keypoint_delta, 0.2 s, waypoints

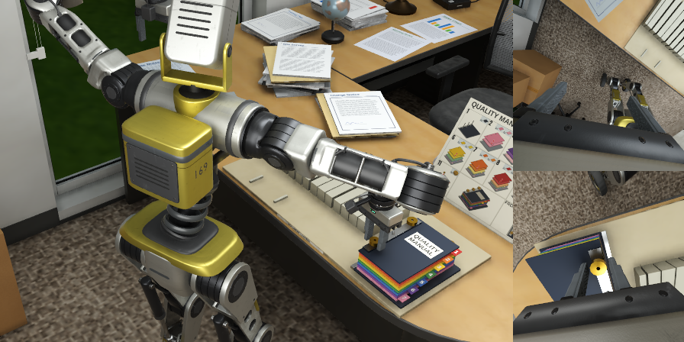R 326 1130 1255, 0 100 0, -57 0 82, 37. L -249 791 1674, 0 100 0, 84 0 -54, 110. Base. Camera 1972, 1 59 81, 100 -2 0

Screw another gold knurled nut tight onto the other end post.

R501500500516500520481499480 B500500500
